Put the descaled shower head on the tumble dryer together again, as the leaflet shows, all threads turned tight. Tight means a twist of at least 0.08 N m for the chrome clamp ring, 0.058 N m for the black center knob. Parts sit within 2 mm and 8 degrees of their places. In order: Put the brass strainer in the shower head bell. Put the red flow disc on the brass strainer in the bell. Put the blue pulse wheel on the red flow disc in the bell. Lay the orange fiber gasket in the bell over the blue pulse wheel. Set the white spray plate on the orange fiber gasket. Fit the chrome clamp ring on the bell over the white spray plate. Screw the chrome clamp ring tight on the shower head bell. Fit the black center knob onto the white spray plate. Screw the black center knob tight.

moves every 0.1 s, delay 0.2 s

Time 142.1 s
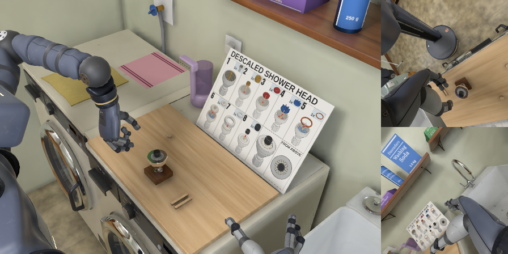C540 R531652363492510599600507507096t515488623i521606624m504606625r487607622l472604602e484723303 L458677453562571534545432558033t516477624i523429626m506429625r490459566l478461560e376632490

hold
hold
hold
hold
hold
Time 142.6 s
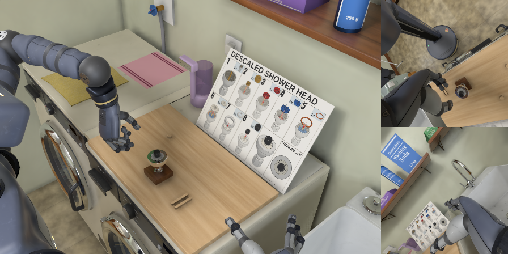C540 R531652363492510599600507507096t515488623i521606624m504606625r487607622l472604602e484723303 L458677453562571534545432558033t516477624i523429626m506429625r490459566l478461560e376632490

hold
hold
hold
hold
hold
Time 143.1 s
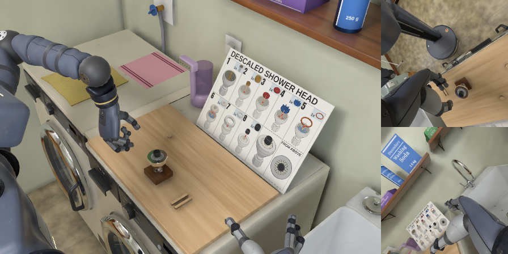C540 R531652363492510599600506507096t515488623i521606624m504606625r487607622l472604602e484723303 L458677453562571534545432558033t516477624i523429626m506429625r490459566l478461560e376632490

done
